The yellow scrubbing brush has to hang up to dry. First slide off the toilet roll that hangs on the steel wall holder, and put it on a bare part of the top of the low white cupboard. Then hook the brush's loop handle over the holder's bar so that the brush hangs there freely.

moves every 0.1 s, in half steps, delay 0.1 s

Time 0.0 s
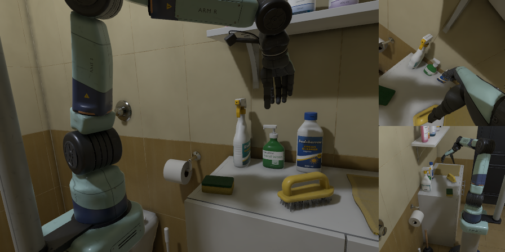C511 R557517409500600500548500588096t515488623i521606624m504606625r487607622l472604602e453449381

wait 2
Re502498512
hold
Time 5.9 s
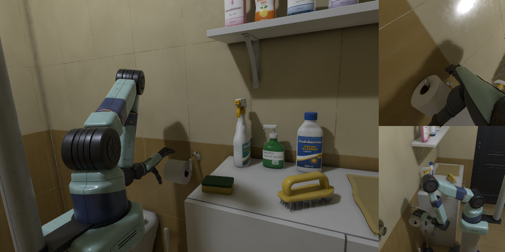C511 R468599505564561547531424557096t515471613i521622614m504623615r487623612l471618591e440497483

R534542523t500499500i500500501
R526534515t500502501i500497501m500498500
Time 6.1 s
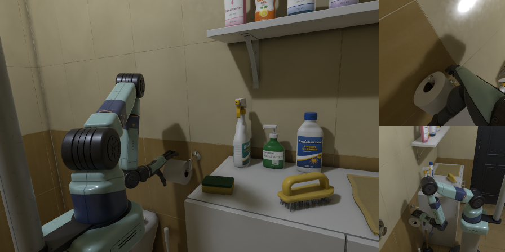C511 R472604508564561547531424557096t515472614i521621615m504621616r487622612l471618591e440501485

R515524508t500510505i500494503m500496501
Rt500500499i500501499m500501500
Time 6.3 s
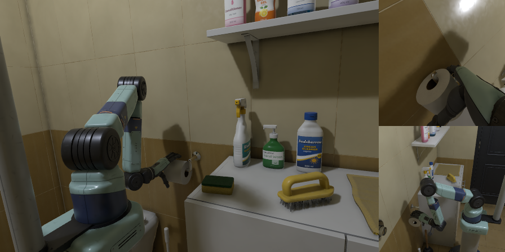C511 R474607509564561547531424557096t515472614i521620615m504621616r487622612l471618591e441503486

Rt500497499m500502500
Ri500503498
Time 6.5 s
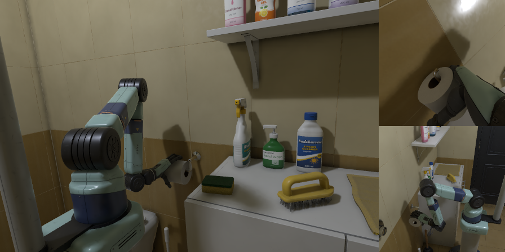C511 R475608510564561547531424557096t515478617i521618616m504619616r487622612l471618591e442505487

Rt500498499
hold
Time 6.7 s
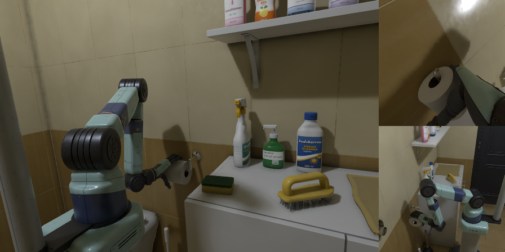C511 R475608510564561547531424557096t515473615i521621614m504621616r487622612l471618591e442505487

Rt500508505i500489508m500488508r500489508l500490508
Rt500512508
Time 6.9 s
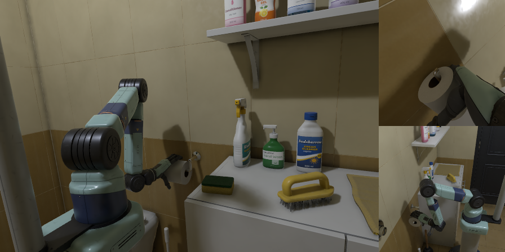C511 R475608510564561547531424557096t515473614i521621614m504621616r487621612l471618591e442505487

Ri500499500m500487507r500488507l500490508
Rt500505502i500502497m500502497r500487504l501490507
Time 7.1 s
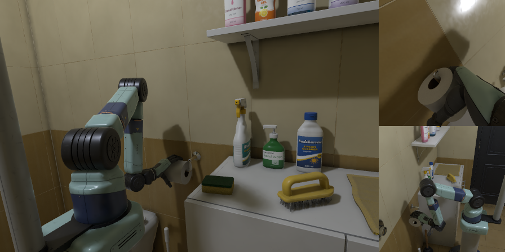C511 R475607510564560547531423556096t515481620i521618618m504614622r487612619l471609598e442504486

Rt500511503r500499500l501490506
Rt500514503m500503497l501491505
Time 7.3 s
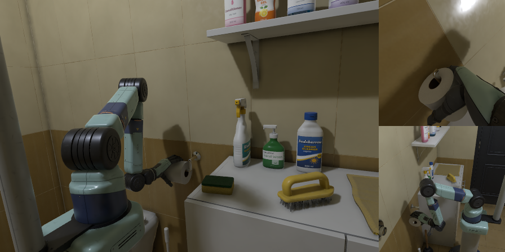C511 R475608510564560547531423557096t515484621i521619616m504615621r487611619l472604602e442504486

Rt500509502l500501499
R499504498t500503501r500499500
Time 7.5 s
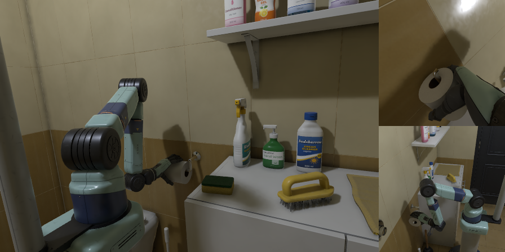C511 R475608510564560547530423557096t515494624i521621615m504616619r487612619l472603603e442505486

Rt500491497i500498501m500499500r500502499l500507495
Rt500498499i500495502m500497500r500501499
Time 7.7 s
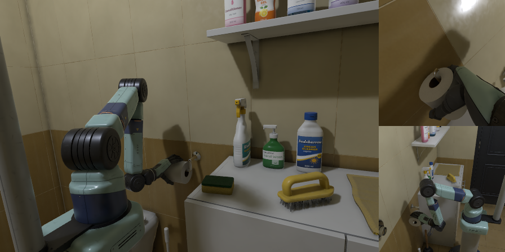C511 R475608510564561547531424557096t515494624i521621614m504617619r487613618l472605602e442505487

Rt500507501i500492504m500495501r500499500
Rt500512502i500493503r500497501
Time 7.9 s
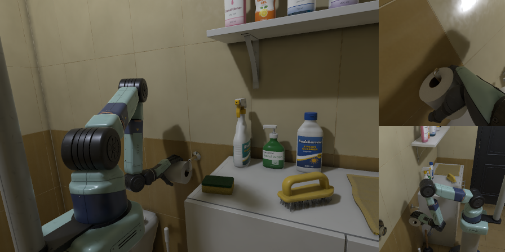C511 R475608509564561547531424557096t515491623i521618616m504616619r487614618l472610598e442505487

Rt500509502r500498501
hold
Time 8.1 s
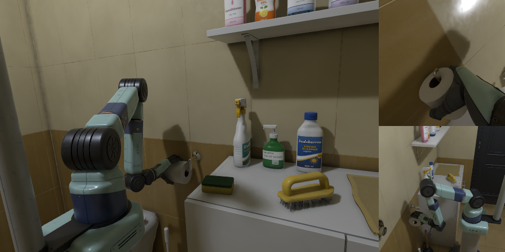C511 R475608510564561547531424557096t515497624i521615617m504615619r487613618l472610598e442505486

Rr500498501
hold
Rm500496501
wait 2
R500490500
R501478502
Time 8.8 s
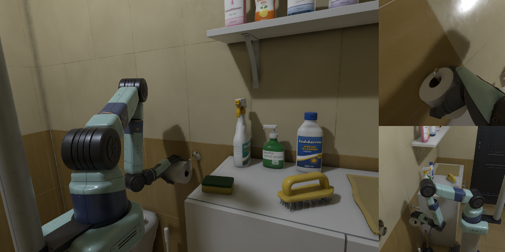C511 R475608510564561547531424557096t515498625i521615617m504615619r487613618l472610598e442505486

R501468502
R501468502t500505501m500498501l500499501
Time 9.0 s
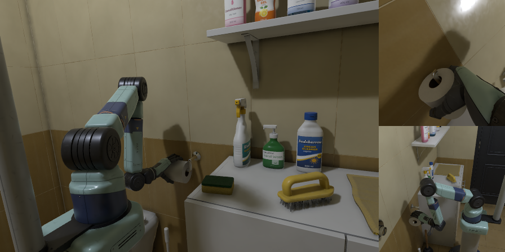C511 R475606510564561547531424557096t515497624i521614618m504613620r487611619l472610598e442503486

R501476502
Ri500498501
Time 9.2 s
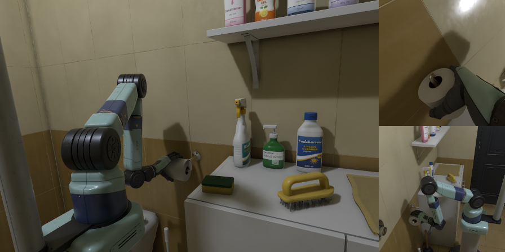C511 R475604510564561547531424557096t515497624i521614618m504613620r487611619l472610598e442500485

Rt500506501
Rt500507501
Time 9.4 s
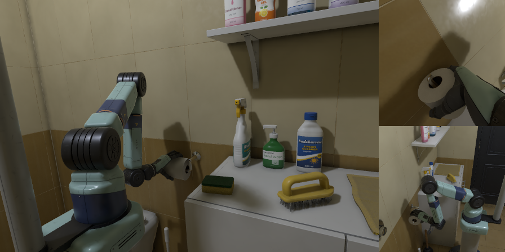C511 R476603510564561547531424557096t515497625i521614618m504613620r487611619l472609599e442499484

Rr500499500
hold
Re484502503
Rt499507501e453502504
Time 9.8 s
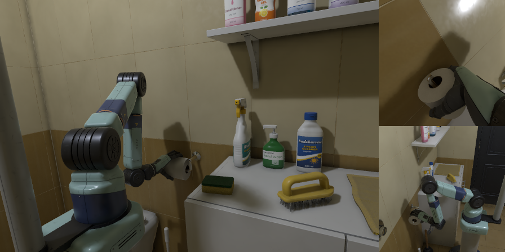C511 R476603510564561547531424557096t516497625i521614618m504613620r487611619l472609599e442499484

Re424504505
Re405506505
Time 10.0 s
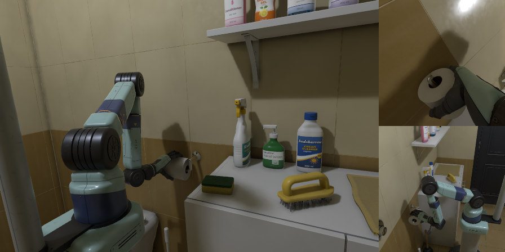C511 R476603510564561547531424557096t515497625i521614618m504613620r487611619l472609599e439499484

Re396508501
R500500500e368514501
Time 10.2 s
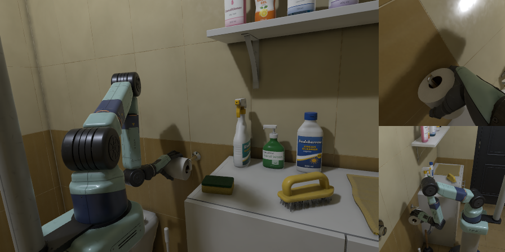C511 R476603510564561547531424557096t515497625i521614618m504613620r487611619l472609599e436499484

R498498501499502498500e353518498
R498498501498506494500e403514493
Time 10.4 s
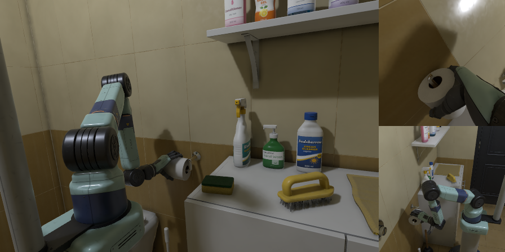C511 R475603510564561547531424557096t515497625i521614618m504613620r487611619l472609599e426500485

R492500502497512490500e439508494
R482502508494514489500
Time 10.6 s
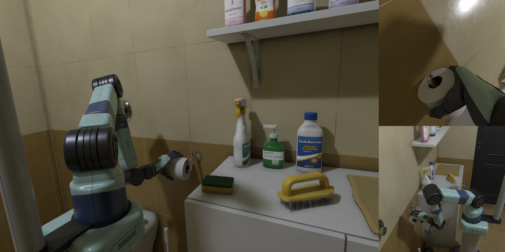C511 R476603510565560546531424557096t515497625i521614618m504613620r487611619l472609599e416501484

R471502515495512491500
R453500525
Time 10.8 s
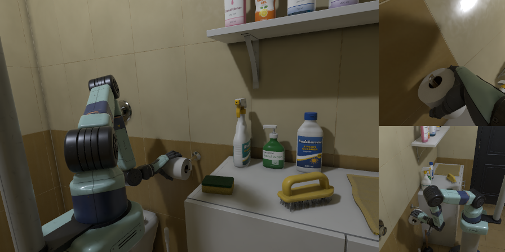C511 R474603510569559542531423556096t515497625i521614618m504613620r487611619l472609599e413502484

R437500534
R420498544
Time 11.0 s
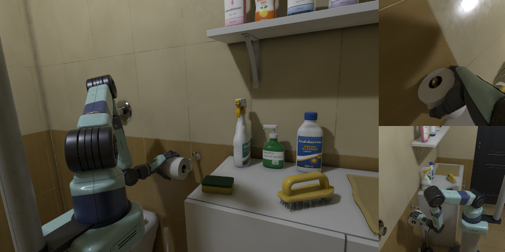C511 R471603512571558540531423557096t515497625i521614618m504613620r487611619l472609599e411501483

R407500550
R400498555
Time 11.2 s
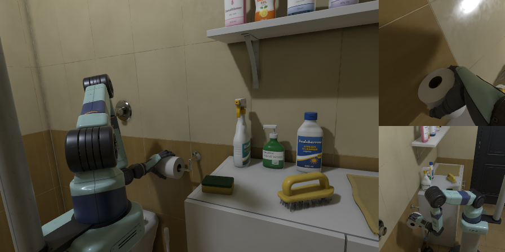C511 R464603516571558540531423557096t515497625i521614618m504613620r487611619l472609599e408500482

R396498556
R396490549502508499500r500499501
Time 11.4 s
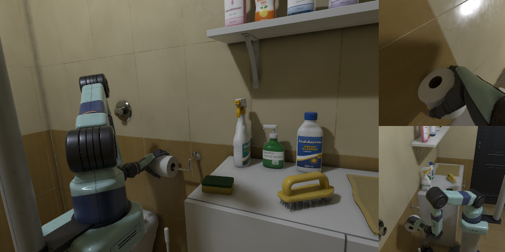C511 R456603520571558540531423557096t515497625i521614618m504613620r487611619l472609599e405499480

R401478537504516499500
R413454517506528500500r500498501
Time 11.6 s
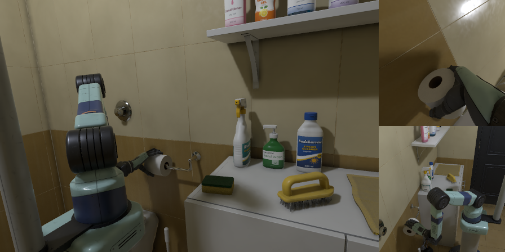C511 R448602524572558539532423556096t515497625i521614618m504613620r487611619l472609599e402499479

R433432494509536501500r500499500
R459410471510542505500e495436458
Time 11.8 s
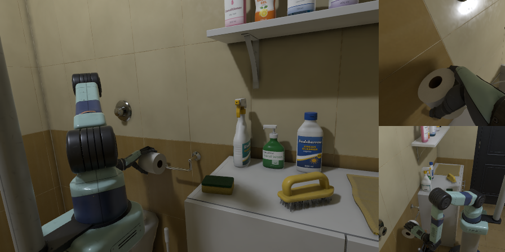C511 R441599526575557534536422552096t515497625i521614618m504613620r487610619l472609599e399497477

R484398450511546509500e505420448
R509390436512544513500r500498501
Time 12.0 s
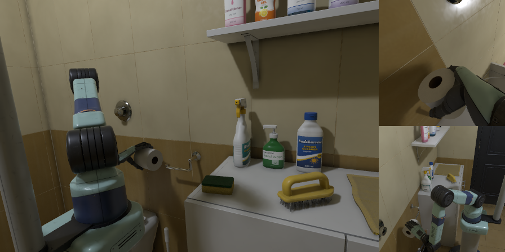C511 R437591523578557527543421544096t515497625i521614618m504613620r487611619l472609599e398493474

R529388426513542515500t499507500
R542390420516538516500
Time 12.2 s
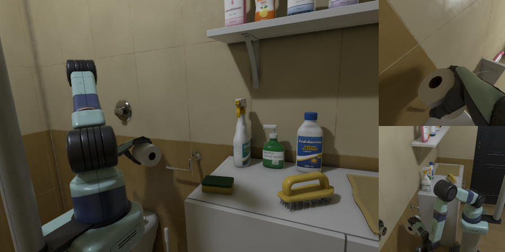C511 R438582517578559519551422536096t515497625i521614618m504613620r487610619l472609599e399485469

R551394415516536516500r500499500
R558398412516532518500t499507501
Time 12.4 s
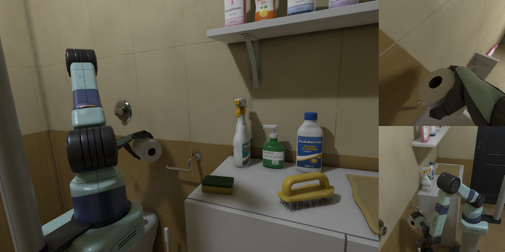C511 R441574511577562514558423527096t515497624i521614618m504613620r487610620l472609599e403477464

R564402411516528518500t499513503i500491505m500492504r501498501l500496503
R571406411516526518500t499514503
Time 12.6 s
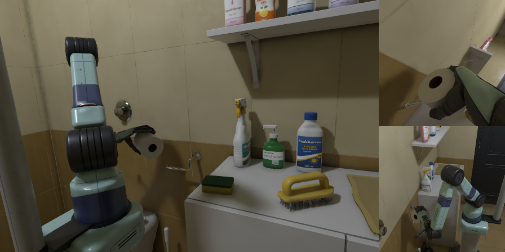C511 R446565503575566510564425518096t515497624i521614618m504613620r487610619l472609599e408468457

R574410410518524517500
R578416408518524517500t500516503r500499500l500498501
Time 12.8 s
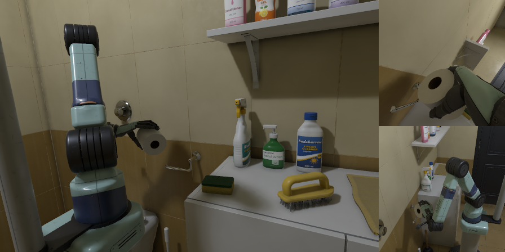C511 R451558496572569508569428510096t514496625i521612620m504610623r488609620l472606601e413461447

R579420406519522519500r499499500
R583424405521520519500
